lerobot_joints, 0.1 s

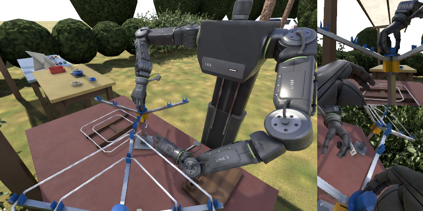R joints 80 80 -108 131 47 -39 37, 399 -238 251, -2 0 -100, 85 53 -2, 25, tips 12 19 105, 21 56 106, 5 57 105, -9 35 48, -18 35 43. L joints 56 22 -108 65 17 45 79, 423 -66 160, -41 -74 -53, -52 67 -53, 40, tips 12 -13 105, 20 -66 105, 5 -65 105, -9 -34 55, -18 -33 50. Torso joints 841. Base. Camera 774 274 641, -59 -62 -52, -72 69 1
{"right_j1.pos": 79.7, "right_j2.pos": 79.7, "right_j3.pos": -108.2, "right_j4.pos": 131.4, "right_j5.pos": 47.3, "right_j6.pos": -38.7, "right_j7.pos": 37.3, "right_grip.pos": 31, "right_thumb_x.pos": 12.0, "right_thumb_y.pos": 19.5, "right_thumb_z.pos": 104.6, "right_index_x.pos": 21.0, "right_index_y.pos": 56.3, "right_index_z.pos": 105.7, "right_middle_x.pos": 4.7, "right_middle_y.pos": 57.4, "right_middle_z.pos": 104.6, "right_ring_x.pos": -8.6, "right_ring_y.pos": 34.9, "right_ring_z.pos": 47.5, "right_little_x.pos": -17.9, "right_little_y.pos": 34.6, "right_little_z.pos": 42.9, "left_j1.pos": 55.8, "left_j2.pos": 21.7, "left_j3.pos": -108.3, "left_j4.pos": 65.3, "left_j5.pos": 16.9, "left_j6.pos": 45.4, "left_j7.pos": 79.3, "left_grip.pos": 50, "left_thumb_x.pos": 12.3, "left_thumb_y.pos": -12.6, "left_thumb_z.pos": 104.8, "left_index_x.pos": 20.0, "left_index_y.pos": -65.7, "left_index_z.pos": 105.2, "left_middle_x.pos": 5.4, "left_middle_y.pos": -65.5, "left_middle_z.pos": 105.4, "left_ring_x.pos": -8.5, "left_ring_y.pos": -34.0, "left_ring_z.pos": 55.4, "left_little_x.pos": -18.4, "left_little_y.pos": -32.9, "left_little_z.pos": 49.9, "t1.pos": 841.1, "forward.pos": 0.0, "left.pos": 0.0, "turn_left.pos": 0.0}

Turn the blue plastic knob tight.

{"right_j1.pos": 71.4, "right_j2.pos": 75.1, "right_j3.pos": -101.8, "right_j4.pos": 137.4, "right_j5.pos": 26.7, "right_j6.pos": -60.9, "right_j7.pos": 77.5, "right_grip.pos": 12, "right_thumb_x.pos": 15.2, "right_thumb_y.pos": 35.9, "right_thumb_z.pos": 100.6, "right_index_x.pos": 19.3, "right_index_y.pos": 47.2, "right_index_z.pos": 103.5, "right_middle_x.pos": 4.6, "right_middle_y.pos": 50.5, "right_middle_z.pos": 102.4, "right_ring_x.pos": -8.8, "right_ring_y.pos": 35.1, "right_ring_z.pos": 47.4, "right_little_x.pos": -17.3, "right_little_y.pos": 33.9, "right_little_z.pos": 43.3, "left_j1.pos": 55.8, "left_j2.pos": 21.7, "left_j3.pos": -108.3, "left_j4.pos": 65.3, "left_j5.pos": 16.9, "left_j6.pos": 45.3, "left_j7.pos": 79.3, "left_grip.pos": 50, "left_thumb_x.pos": 13.0, "left_thumb_y.pos": -12.3, "left_thumb_z.pos": 104.9, "left_index_x.pos": 19.5, "left_index_y.pos": -66.4, "left_index_z.pos": 105.4, "left_middle_x.pos": 5.4, "left_middle_y.pos": -65.5, "left_middle_z.pos": 105.4, "left_ring_x.pos": -8.5, "left_ring_y.pos": -34.1, "left_ring_z.pos": 55.2, "left_little_x.pos": -17.9, "left_little_y.pos": -32.8, "left_little_z.pos": 49.2, "t1.pos": 841.0, "forward.pos": 0.0, "left.pos": -0.1, "turn_left.pos": 0.0}
